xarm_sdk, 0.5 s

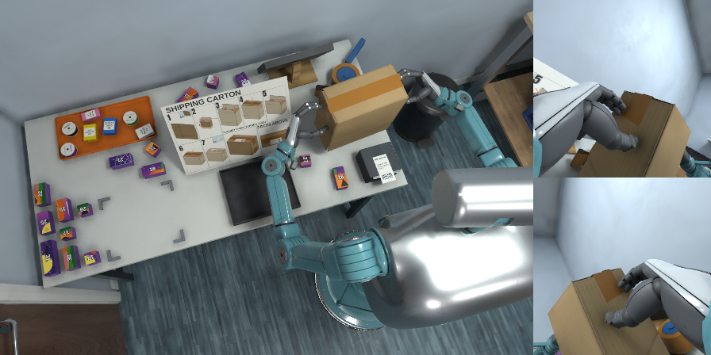R 540 -118 1048, -7 100 0, 89 6 46, 53, tips 15 13 124, 21 80 125, 4 81 125. L 514 157 1047, 8 -100 -1, -89 -6 -46, 53, tips 13 -12 124, 21 -80 125, 4 -80 126. Base. Camera 13 466 2226, 29 -7 -96, -26 -96 -1
right.set_servo_cartesian([539.8, -117.8, 1048.2, 89.6, -62.9, -175.9])
right.set_gripper_position(465)
right.move_thumb(14.8, 13.0, 124.3)
right.move_index(20.9, 80.2, 125.3)
right.move_middle(4.4, 80.9, 125.1)
left.set_servo_cartesian([514.5, 157.1, 1046.9, -91.0, -62.9, -174.8])
left.set_gripper_position(473)
left.move_thumb(12.8, -11.8, 124.4)
left.move_index(21.4, -80.3, 125.4)
left.move_middle(4.4, -80.3, 125.6)
base.move(0.0, 0.0, 0.0)

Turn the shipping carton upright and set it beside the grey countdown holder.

right.set_servo_cartesian([537.2, -112.3, 1071.2, 89.4, -82.5, -174.3])
right.set_gripper_position(456)
right.move_thumb(14.7, 12.7, 124.3)
right.move_index(21.9, 80.2, 125.3)
right.move_middle(4.4, 76.9, 126.1)
left.set_servo_cartesian([514.8, 152.9, 1071.4, -88.6, -82.7, -176.8])
left.set_gripper_position(334)
left.move_thumb(16.3, -21.1, 124.5)
left.move_index(20.6, -80.2, 125.4)
left.move_middle(4.4, -80.1, 125.6)
